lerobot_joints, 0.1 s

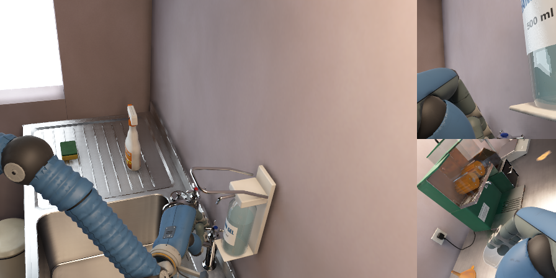R joints 136 11 43 137 19 57 48, 584 86 1253, 36 86 -37, 84 -47 -28, 154, tips 26 -17 196, 37 167 199, 7 168 200, -22 168 194. L joints 101 15 5 58 87 83 -14, 773 738 1073, 20 72 -66, 47 -67 -58, 0, tips 37 -70 129, 31 -78 199, 11 -70 120, -19 -65 107. Torso joints 405. Camera 1053 -92 2048, -28 76 -59, 91 41 10
{"right_j1.pos": 135.6, "right_j2.pos": 11.2, "right_j3.pos": 42.8, "right_j4.pos": 136.7, "right_j5.pos": 19.4, "right_j6.pos": 56.8, "right_j7.pos": 47.5, "right_grip.pos": 100, "right_thumb_x.pos": 26.3, "right_thumb_y.pos": -17.3, "right_thumb_z.pos": 196.4, "right_index_x.pos": 37.1, "right_index_y.pos": 167.0, "right_index_z.pos": 198.5, "right_middle_x.pos": 7.0, "right_middle_y.pos": 167.8, "right_middle_z.pos": 199.6, "right_ring_x.pos": -22.1, "right_ring_y.pos": 168.4, "right_ring_z.pos": 193.7, "left_j1.pos": 100.9, "left_j2.pos": 14.6, "left_j3.pos": 4.5, "left_j4.pos": 58.4, "left_j5.pos": 87.2, "left_j6.pos": 83.4, "left_j7.pos": -14.1, "left_grip.pos": 0, "left_thumb_x.pos": 37.5, "left_thumb_y.pos": -70.1, "left_thumb_z.pos": 128.8, "left_index_x.pos": 31.5, "left_index_y.pos": -77.9, "left_index_z.pos": 198.7, "left_middle_x.pos": 10.5, "left_middle_y.pos": -70.0, "left_middle_z.pos": 120.1, "left_ring_x.pos": -18.7, "left_ring_y.pos": -64.5, "left_ring_z.pos": 106.6, "t1.pos": 405.0}

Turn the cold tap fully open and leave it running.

{"right_j1.pos": 135.5, "right_j2.pos": 11.3, "right_j3.pos": 42.8, "right_j4.pos": 136.7, "right_j5.pos": 19.2, "right_j6.pos": 56.7, "right_j7.pos": 47.5, "right_grip.pos": 100, "right_thumb_x.pos": 26.3, "right_thumb_y.pos": -17.3, "right_thumb_z.pos": 196.4, "right_index_x.pos": 37.1, "right_index_y.pos": 167.0, "right_index_z.pos": 198.5, "right_middle_x.pos": 7.0, "right_middle_y.pos": 167.8, "right_middle_z.pos": 199.6, "right_ring_x.pos": -22.1, "right_ring_y.pos": 168.4, "right_ring_z.pos": 193.7, "left_j1.pos": 94.7, "left_j2.pos": 13.2, "left_j3.pos": 7.4, "left_j4.pos": 44.4, "left_j5.pos": 92.8, "left_j6.pos": 89.7, "left_j7.pos": -19.3, "left_grip.pos": 0, "left_thumb_x.pos": 38.2, "left_thumb_y.pos": -70.2, "left_thumb_z.pos": 128.5, "left_index_x.pos": 33.5, "left_index_y.pos": -64.9, "left_index_z.pos": 193.7, "left_middle_x.pos": 10.3, "left_middle_y.pos": -69.5, "left_middle_z.pos": 120.3, "left_ring_x.pos": -18.8, "left_ring_y.pos": -64.5, "left_ring_z.pos": 106.4, "t1.pos": 404.9}
